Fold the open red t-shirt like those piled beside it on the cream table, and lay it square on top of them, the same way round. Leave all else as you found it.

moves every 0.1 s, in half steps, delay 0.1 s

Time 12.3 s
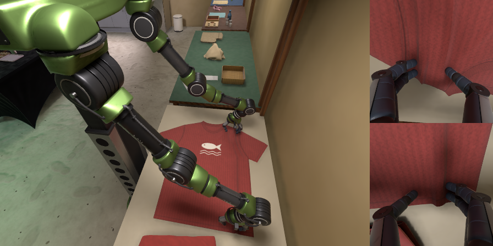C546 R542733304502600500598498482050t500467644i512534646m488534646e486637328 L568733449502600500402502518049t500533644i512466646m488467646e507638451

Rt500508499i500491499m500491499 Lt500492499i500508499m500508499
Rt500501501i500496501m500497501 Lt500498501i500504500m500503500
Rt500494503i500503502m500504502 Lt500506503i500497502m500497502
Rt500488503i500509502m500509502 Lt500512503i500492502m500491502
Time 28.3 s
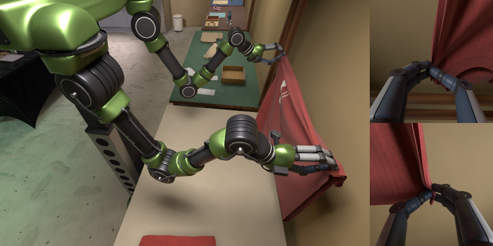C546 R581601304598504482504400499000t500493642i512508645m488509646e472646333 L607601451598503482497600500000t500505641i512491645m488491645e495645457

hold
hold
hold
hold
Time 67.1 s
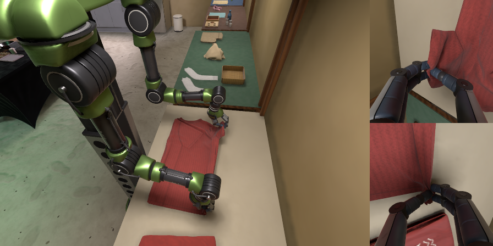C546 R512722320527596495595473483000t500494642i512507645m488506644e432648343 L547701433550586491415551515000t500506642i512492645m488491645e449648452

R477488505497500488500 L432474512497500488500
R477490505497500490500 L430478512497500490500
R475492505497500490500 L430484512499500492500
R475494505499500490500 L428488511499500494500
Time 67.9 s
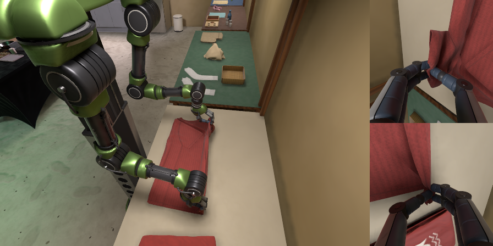C546 R506719321538592493591462483000t500494642i512507645m488507644e419647347 L526696436558581490421559514000t500505642i512492645m488491645e423643457

R477504505499500492500 L430514512
R477504505497500494500t500514493 L432518512500500502500
R479506504497500494500 L434524510502500504500
R479508504499500494500 L436528510501500506500
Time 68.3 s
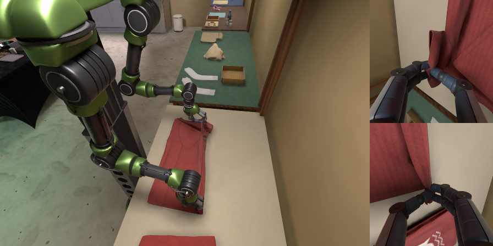C546 R502720322542591493589458484000t500494642i512507645m488507644e414646348 L515698438559580489421559514000t500505642i512492645m488491645e412639460

R479510504499500494500 L439532509501500506500
R481512504 L440536509501500508500
R481514504498500496500 L447540508501500508500
R484514502498500496500 L449544508503500510500
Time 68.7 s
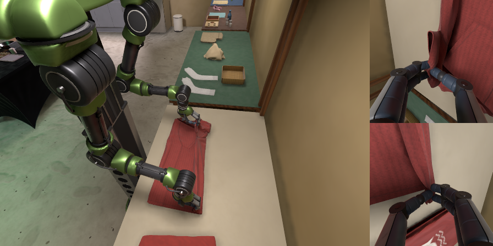C546 R499721323544589492588455484000t500494642i512507645m488507644e410645350 L505702439556582490419557514000t500505642i512492645m488491645e405635462

R484516502498500496500 L455548507503500510500
R486516502500500496500 L457550507503500512500
R488518503500500496500 L463552506503500512500
R490518503500500496500 L467554504502500514500t500485492
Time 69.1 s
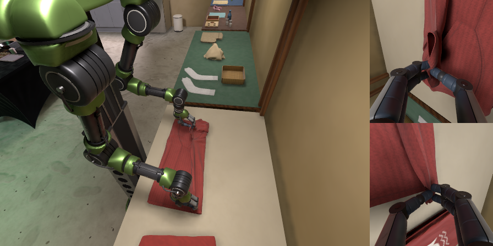C546 R497724323546588491587453484000t500494642i512507645m488507644e407644351 L498710441551585491416552515000t500505642i512492645m488491645e403633464

R492518503 L473556503502500514500
R492518501498500498500 L480554502502500514500
R494516501498500498500 L486552502502500514500
R496516500 L488546501503500512500
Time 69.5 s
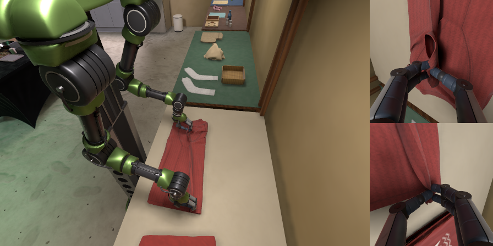C546 R495726323548587492586452484000t500494642i512507645m488507644e406643352 L493718441545589492412546516000t500505642i512492645m488491645e404634464

R496514500500500498500 L492540501503500510500
R498512500500500498500 L496534500503500508500
R500508500 L498526500501500508500
R500506500 L500520500
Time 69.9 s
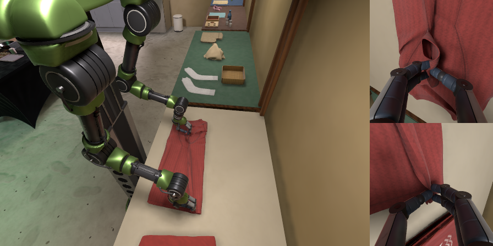C546 R495729323549587491586451485000t500494642i512507645m488507644e406643352 L491725441540592493410540516000t500505642i512492645m488491645e408636463

R500504500 L500514500
hold
hold
hold
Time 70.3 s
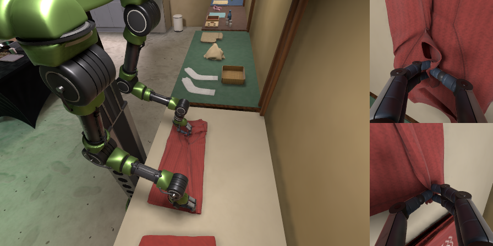C546 R495730323549587491585450485000t500494642i512507645m488507644e406643352 L491728441537593493409538516000t500505642i512492645m488491645e410637462

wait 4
L500500500
hold
hold
L502494500
R500498500 L506488499500500498500
L510478499500500496500
R500496500 L512470497
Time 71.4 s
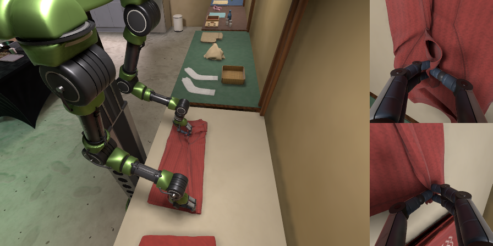C546 R495729323549587491585450485000t500494642i512507645m488507644e406643352 L492727441538592493409538516000t500505642i512492645m488491645e409637463

R500496500500500502500 L518462498499500494500
R502494500 L523456497499500494500
R502494500500500504500 L529452495499500492500
R502494498502500504500 L535450494499500492500
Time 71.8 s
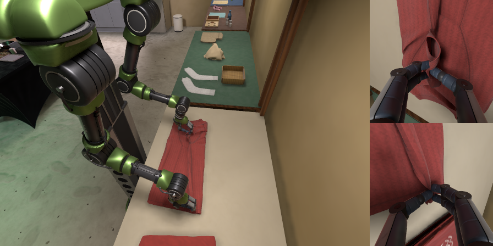C546 R495729323548587491586451485000t500494642i512507645m488507644e406643352 L494722441540591493410541516000t500505642i512492645m488491645e409637462

R504494498 L541452493499500492500
R504494498502500502500 L547452494497500490500
R504494500502500504500 L553456492
R504494500 L558456491499500492500
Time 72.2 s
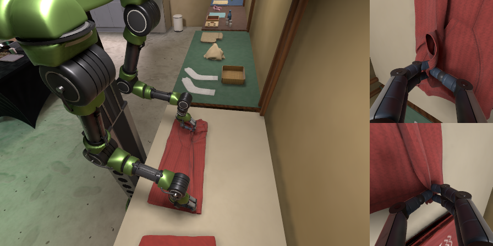C546 R495728323547588492587453484000t500494642i512507645m488507644e407644351 L501714440545589492412545516000t500505642i512492645m488491645e411638461

R504494498 L564460490499500492500
R504494498500500502500 L564466490499500492500
R504494498500500504500 L566474490
R504494498 L566482490
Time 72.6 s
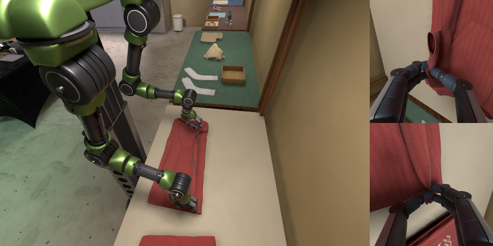C546 R496727323545589492587454484000t500494642i512507645m488507644e408644351 L510708438548587492414549515000t500505642i512492645m488491645e415640460

R504494498 L568490488
R504496500502500502500 L570498488500500500500
R504496500502500504500 L572504489502500504500
R504496500 L572508489501500506500
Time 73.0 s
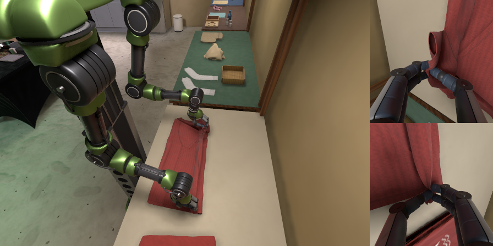C546 R497727323544589492588455484000t500494642i512507645m488507644e409644350 L520706437549587491415550515000t500505642i512492645m488491645e424643457

R506494499 L570512488501500508500
R506494499500500502500 L568514490501500510500
R506494499500500502500 L561518491503500512500
R506496499 L555520493503500512500
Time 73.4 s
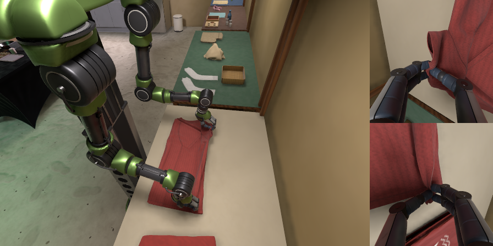C546 R498726323542590492589457484000t500494642i512507645m488507644e410645350 L531708435545589492413546516000t500505642i512492645m488491645e437647454

R506496499502500502500 L547526492504500515500
L541528493502500514500
R504496498502500502500 L535530494502500514500
R502498500500500502500 L527528495502500514500
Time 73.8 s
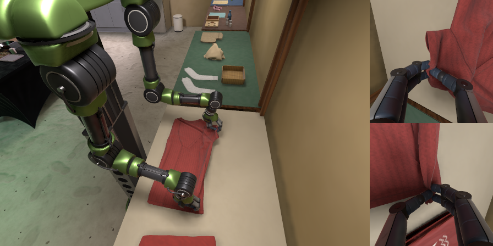C546 R499725323541591493589458484000t500494642i512507645m488507644e412645349 L539712434539592493409539516000t500505642i512492645m488491645e449648452

R502498500 L520522498503500512500
R502498500 L512516499503500510500
L506510499
hold
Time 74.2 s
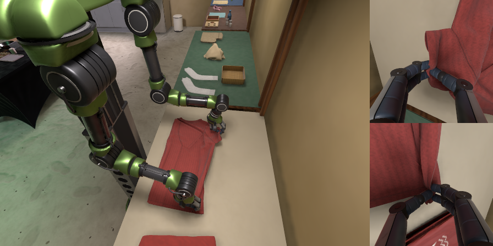C546 R499725323540591493590459484000t500494642i512507645m488507644e413645349 L543716433532595494407532517000t500505642i512492645m488491645e457648450

L500502500
hold
hold
hold
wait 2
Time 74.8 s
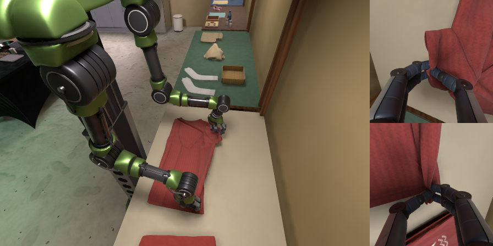C546 R500725323540591493590459484000t500494642i512507645m488507644e413646349 L544717433531595495406531517000t500505642i512492645m488491645e459648450

R502500500500500502500 L502500498
R506500499502500504500 L508502497500500502500
R512500497501500506500 L517506496
R519502496503500510500 L525510495502500504500
R525504495503500512500 L531516494501500506500
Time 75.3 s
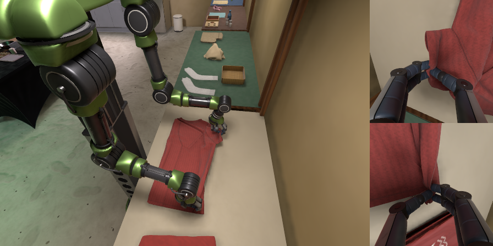C546 R501725322538592493591461484000t500494642i512507645m488507644e415646348 L545718433530595495406530517000t500505642i512492645m488491645e461648450

R531504494502500514500 L533518492501500508500
R531508494502500514500 L535520492501500508500
R531508494502500514500 L535520492501500508500
R531508494502500514500 L535522492501500508500
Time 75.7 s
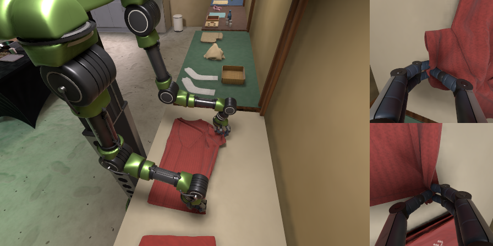C546 R505726322532595494593468483000t500494642i512507645m488507644e422647346 L550721432526596495405526517000t500505642i512492645m488491645e468646448

R531508494502500514500 L535522492501500506500
R531510494502500514500 L535522490501500506500
R529512493504500517500 L533524492501500508500
R527512495504500515500 L531524492501500508500
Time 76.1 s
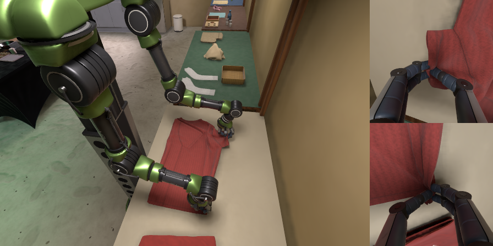C546 R510728321524597495595475483000t500494642i512507645m488507644e432648343 L556725430522597496404522517000t500505642i512492645m488491645e478644446

R525512495502500514500 L529522493501500508500
R521510496501500510500 L523518495
R514506498501500508500 L515512496502500504500
hold
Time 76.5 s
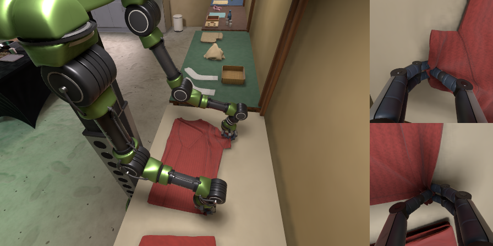C546 R514730320517599497597483483000t500494642i512507645m488507644e441648340 L561728429518598496403518517000t500506642i512492645m488491645e487641444

L502502500
R500500500
hold
hold
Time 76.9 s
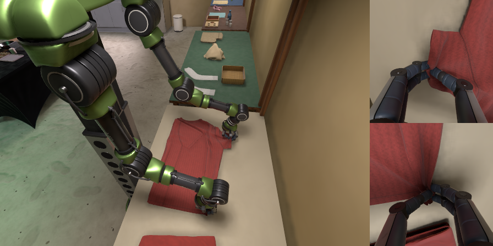C546 R515730320515599497597484482000t500494642i512507645m488507644e443647340 L561729429517598497403518517000t500506642i512492645m488491645e489640444

hold
Lt500490495i500510496m500510496
L500498500t500494497i500506497m500507497
Lt500495498i500505498m500506498
L500496500t500501500i500501499m500501499
Lt500507503i500495501m500496501
Lt500509503i500494501m500495501
Lt500509503i500493502m500495501
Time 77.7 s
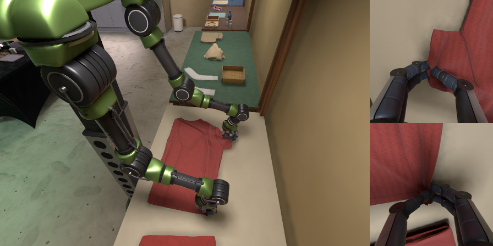C546 R515731320515599497597484482000t500494642i512507645m488507644e443647340 L562729429517598497403518517000t500508643i512491645m488490645e490640444

Li500496501
L498498500t500505501i500495501m500495501
Lt500503500m500496500
L498496500m500497500
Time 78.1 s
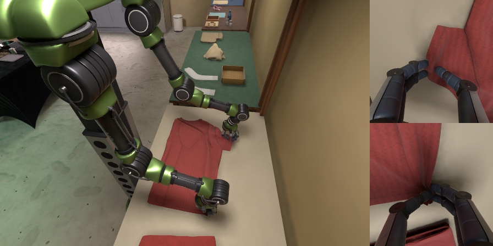C546 R515731320515599497597484482000t500494642i512507645m488507644e443647340 L562729429517598497403518517015t500517646i512485647m488485646e490640444

Li500499500
Lt500503500i500497500m500496500
hold
Li500497500
